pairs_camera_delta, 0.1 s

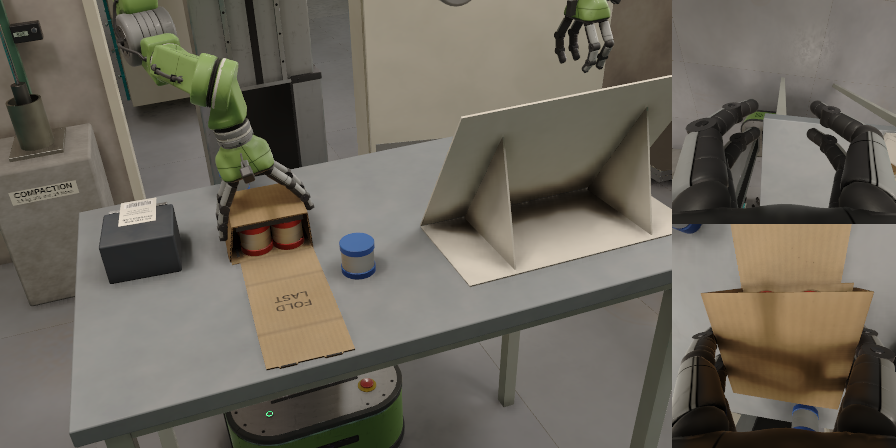R -124 -17 1180, 26 80 54, -93 35 -7, 126, tips 18 -76 145, 18 80 144, -18 80 144, -18 -77 145. L 534 -357 1470, 7 85 52, 38 45 -81, 57, tips 19 36 146, 18 -36 146, -18 -37 146, -18 37 146. Base. Camera 635, -8 -85 -52

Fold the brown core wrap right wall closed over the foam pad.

R: position x=+0 y=-2 z=-1 rotation rx=-0.6 ry=-1.3 rz=+2.1 grip=-6 thumb thumb_x=+1 thumb_y=+6 thumb_z=+2 index index_x=+0 index_y=-15 index_z=+6 middle middle_x=+0 middle_y=-16 middle_z=+6 ring ring_x=+0 ring_y=+9 ring_z=+3 | L: position x=+0 y=+0 z=+0 rotation rx=-0.1 ry=+0.0 rz=+0.0 grip=-1 thumb thumb_x=+0 thumb_y=+0 thumb_z=+0 index index_x=+0 index_y=+0 index_z=+0 middle middle_x=+0 middle_y=-1 middle_z=+0 ring ring_x=+0 ring_y=+1 ring_z=+0 | base forward=+0 left=+0 turn_left=+0.0
